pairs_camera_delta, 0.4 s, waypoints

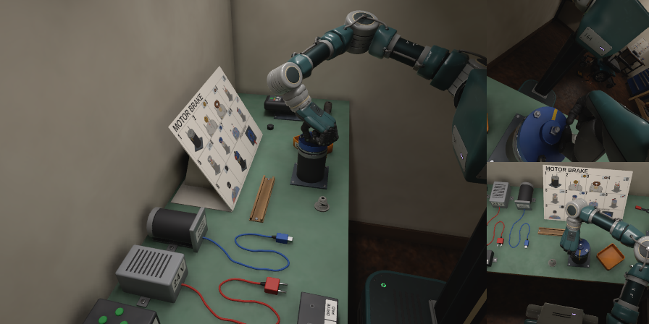R 216 -47 961, 4 80 60, 92 21 -34, 0, tips 17 35 107, 19 57 108, 7 43 69, -9 40 61, -21 39 55. Base. Camera 682, -4 -80 -59

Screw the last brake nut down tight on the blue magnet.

position x=+2 y=-1 z=+0 rotation rx=-2.0 ry=-39.8 rz=-29.6 grip=+4 thumb thumb_x=+0 thumb_y=-2 thumb_z=+0 index index_x=-1 index_y=+2 index_z=+0 middle middle_x=+0 middle_y=+0 middle_z=+2 ring ring_x=+0 ring_y=+0 ring_z=+2 little little_x=+0 little_y=+0 little_z=+2 | base forward=+0 left=+0 turn_left=+0.0
